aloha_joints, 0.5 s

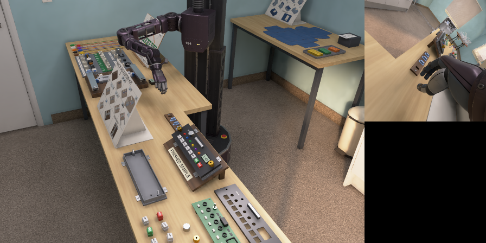R joints 80 43 -92 112 61 -51 27, 489 -42 876, 5 -2 -100, 65 76 1, 19, tips 13 24 104, 20 55 105, 5 55 105, -8 33 56, -18 33 50. Torso joints 614. Base. Camera 1884 649 1707, -77 -32 -55, -38 93 0
[1.403, 0.752, -1.611, 1.962, 1.065, -0.888, 0.476, 0.23, 0.013, 0.024, 0.104, 0.020, 0.055, 0.105, 0.005, 0.055, 0.105, -0.008, 0.033, 0.056, -0.018, 0.033, 0.050, 0.614, 0.000, 0.000, 0.000]

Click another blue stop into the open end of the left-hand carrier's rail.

[1.399, 0.376, -1.573, 1.453, 1.192, -0.870, 0.356, 0.23, 0.013, 0.024, 0.104, 0.020, 0.055, 0.105, 0.005, 0.055, 0.105, -0.008, 0.033, 0.056, -0.018, 0.033, 0.050, 0.614, 0.000, 0.000, 0.000]
